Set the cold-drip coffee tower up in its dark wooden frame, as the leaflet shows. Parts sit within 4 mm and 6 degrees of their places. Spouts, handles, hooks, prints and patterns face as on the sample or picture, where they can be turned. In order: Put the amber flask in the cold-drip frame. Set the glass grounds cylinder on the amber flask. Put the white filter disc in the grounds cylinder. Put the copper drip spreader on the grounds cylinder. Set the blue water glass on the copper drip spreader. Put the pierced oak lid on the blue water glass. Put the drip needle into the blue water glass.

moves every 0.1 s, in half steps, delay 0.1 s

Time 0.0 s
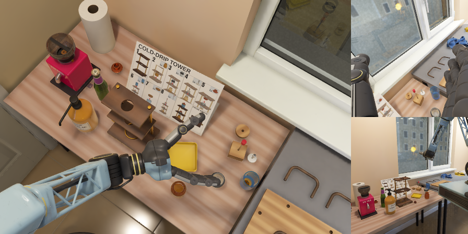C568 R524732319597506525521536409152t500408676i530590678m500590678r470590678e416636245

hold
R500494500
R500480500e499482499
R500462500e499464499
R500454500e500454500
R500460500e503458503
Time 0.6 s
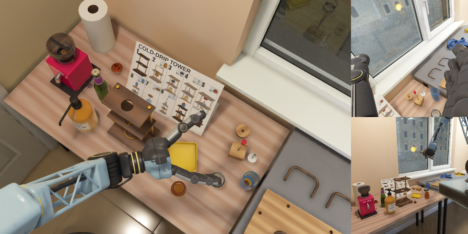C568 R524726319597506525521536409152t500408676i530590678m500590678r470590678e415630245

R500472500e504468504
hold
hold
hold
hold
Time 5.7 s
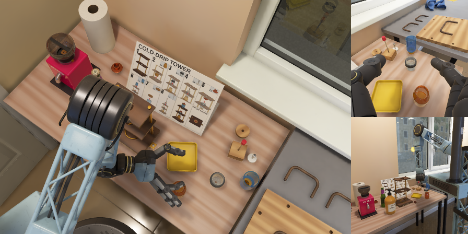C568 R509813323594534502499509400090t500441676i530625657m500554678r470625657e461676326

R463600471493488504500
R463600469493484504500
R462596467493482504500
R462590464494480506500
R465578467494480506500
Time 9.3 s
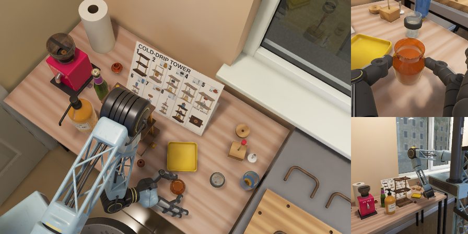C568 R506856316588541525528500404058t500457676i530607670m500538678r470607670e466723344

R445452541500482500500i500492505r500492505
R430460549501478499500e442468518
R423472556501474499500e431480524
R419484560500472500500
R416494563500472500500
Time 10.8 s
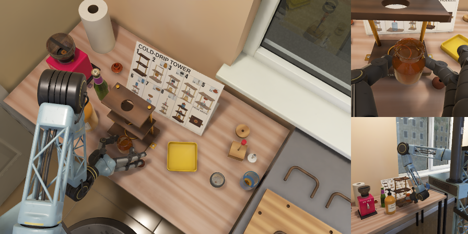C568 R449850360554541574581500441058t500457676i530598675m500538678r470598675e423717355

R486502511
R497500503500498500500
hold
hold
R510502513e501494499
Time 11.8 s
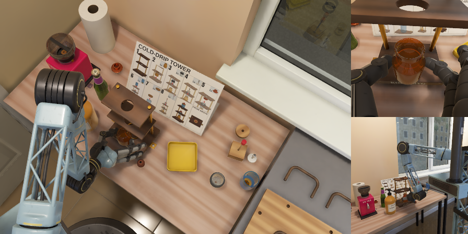C568 R452852370551542575583500444058t500457676i530598675m500538678r470598675e425714354

R531504540
R527506536e511490497
R520510526
R511512514499500501500
R504514504
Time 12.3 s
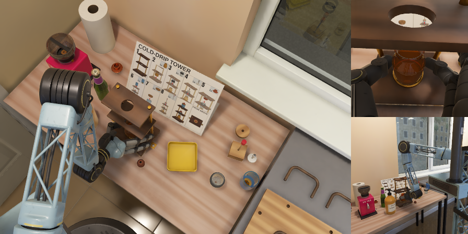C568 R458854379551542575583500444058t500457676i530598675m500538678r470598675e429713353

R500514500
hold
hold
hold
Rt500506499m500490498
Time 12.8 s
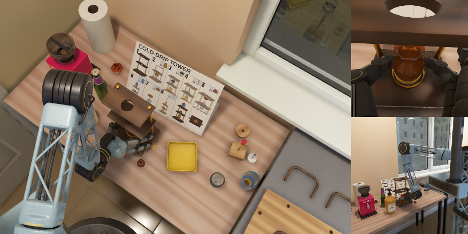C568 R458856379551543575583500444058t500457676i530598675m500538678r470598675e429715354

R501498501t500501500m500499500
Rt500499500m500501500
R501498499t500499500
Rt500499500m500501500
Rt500499500
R500498500t500495500i500502499m500505500r500502499
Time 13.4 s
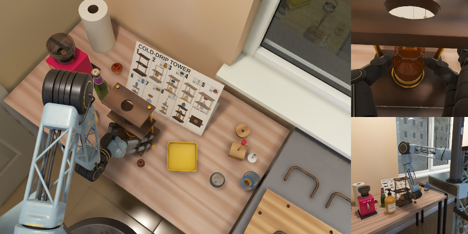C568 R458856379551543575583500444063t500455676i530598675m500541678r470598675e429715354

Rt500490500i500514492m500510500r500514492
R497500497t500492500i500515491m500509500r500515491
R494500491t500496500i500513491m500505500r500513491
R487500479i500509493r500509493
R479498467t500501500i500510492r500510492
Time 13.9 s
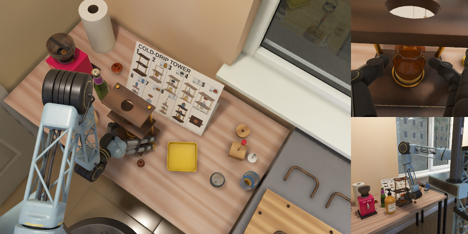C568 R458856378551543575583500444079t500447676i530613667m500549678r470613667e429715354

R469498452i500510492r500510492e477516505
R462498442i500508494r500508494
R464496438500502497500
R478494435500508494500t500502500m500498500
R501488432501516490500m500497500
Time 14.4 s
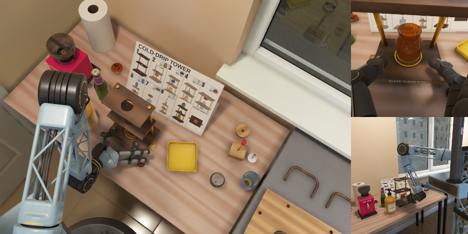C568 R450855365552543574582499443078t500448676i530624658m500549678r470624658e424720355

R522482428502524487500t500506500i500499501m500491499r500499501e493530504
R544476425503530483500t500501500i500502498m500499500r500502498
R559474425503534483500t500501500
R571476430503534483500i500502498r500502498
R584478434503532483500i500503498r500503498
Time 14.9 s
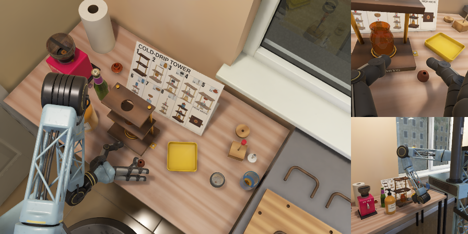C568 R459850346572534560566492426072t500451676i530623659m500546678r470623659e428725356

R592482443503526486500e548516495
R598484451503522489500i500502498r500502498
R602486458503518492500r500501499
R605490461504514493500
R606492465
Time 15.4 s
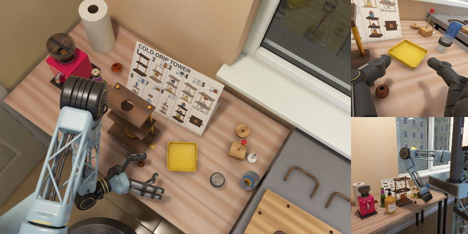C568 R481846333585526546550488414073t500451676i530625656m500547678r470625656e439727354

R606496468
R608498470501496501500e560504481
R609502468501492504500e561506479
R608506464501486507500e565512478
R606508460501482510500
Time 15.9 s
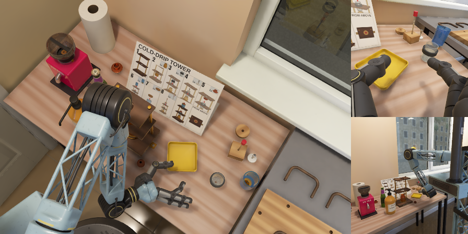C568 R512845324584524548551490415073t500450676i530625657m500547678r470625657e459729348

R601512454500474514500
R592514451500470514500e577536467
R574514452500472514500e564538471
R555512459500476514500e548538475
R536508471500484511500e534526480
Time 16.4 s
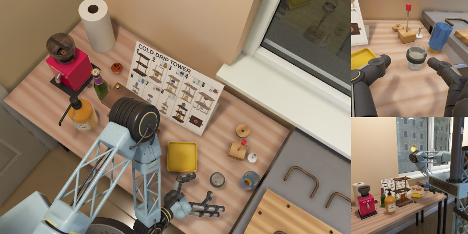C568 R533848314570532564568496427073t500450676i530625657m500547678r470625657e475736342

R524504479500490506500e528520486
R511502489500494503500
hold
hold
hold
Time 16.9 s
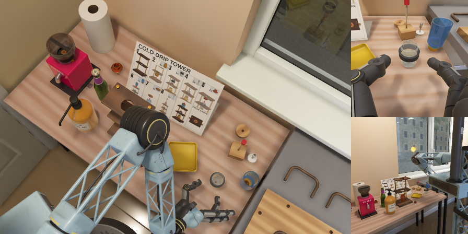C568 R539849309561536570575501434073t500451676i530625657m500547678r470625657e481740338

hold
R508504511t500502500m500498500
R518510521i500499501
R528516531t500506500i500496503m500492499r500497503
R531518534t500503500i500499500m500498500r500500501e493500504
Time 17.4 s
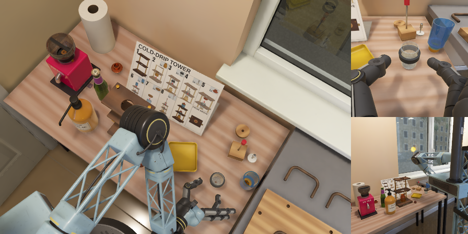C568 R541851312562536570575501434070t500452676i530625657m500546678r470625657e481740338

R532516536t500504500i500499501m500494500r500499501
R527516533499502499500t500501500i500503498m500499500r500501499
R524514524t500504500m500495500
R520512520t500505500m500495500
R515508518t500505500e499504504
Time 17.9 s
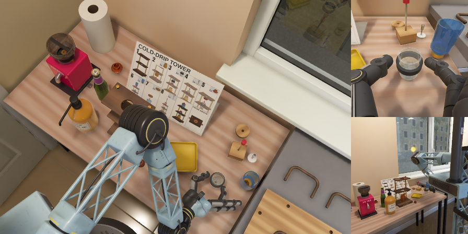C568 R548855320562536570574500433060t500456676i530625657m500539678r470623659e480740338

R513506516t500505500m500495500e494504503
R508504509t500505500m500495500
Rt500505500
R500500500t500505500m500495500
Rt500502499m500497499
